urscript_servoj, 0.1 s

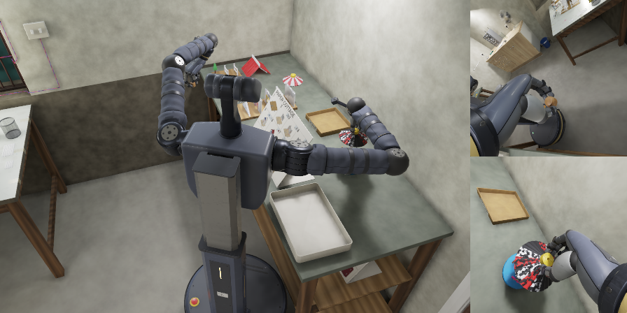R joints 70 79 -67 109 -123 72 -122, 531 -438 220, 0 0 -100, 91 -41 0, 25, tips 15 26 124, 21 66 125, 4 67 125, -13 60 122, -27 62 109. L joints 116 20 -139 47 116 -115 149, 593 351 321, -1 0 -100, 76 -65 -1, 17, tips 15 -31 124, 23 -64 125, 6 -63 125, -10 -43 56, -22 -41 51. Torso joints 716. Base. Camera -867 -285 1273, 71 21 -68, 26 -97 -3
servoj([1.2167, 1.3749, -1.1753, 1.9093, -2.1554, 1.2647, -2.1262]) # right
rq_move(189) # right
set_thumb([0.015, 0.026, 0.124]) # right
set_index([0.021, 0.066, 0.125]) # right
set_middle([0.004, 0.067, 0.125]) # right
set_ring([-0.013, 0.060, 0.122]) # right
set_little([-0.027, 0.062, 0.109]) # right
servoj([2.0279, 0.3472, -2.4188, 0.8119, 2.0327, -2.0152, 2.6091]) # left
rq_move(209) # left
set_thumb([0.015, -0.031, 0.124]) # left
set_index([0.023, -0.064, 0.125]) # left
set_middle([0.006, -0.063, 0.125]) # left
set_ring([-0.010, -0.043, 0.056]) # left
set_little([-0.022, -0.041, 0.051]) # left
set_torso([0.716])
set_base([0.000, 0.000, 0.0000])

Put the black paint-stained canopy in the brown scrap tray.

servoj([1.2450, 1.3710, -1.1523, 1.9062, -2.1273, 1.3059, -2.1512]) # right
rq_move(229) # right
set_thumb([0.016, 0.038, 0.121]) # right
set_index([0.020, 0.059, 0.123]) # right
set_middle([0.004, 0.061, 0.123]) # right
set_ring([-0.013, 0.061, 0.122]) # right
rq_move(249) # left
set_thumb([0.016, -0.048, 0.119]) # left
set_index([0.022, -0.056, 0.122]) # left
set_middle([0.006, -0.055, 0.122]) # left
set_little([-0.021, -0.041, 0.051]) # left
set_base([0.000, 0.000, 0.0001])
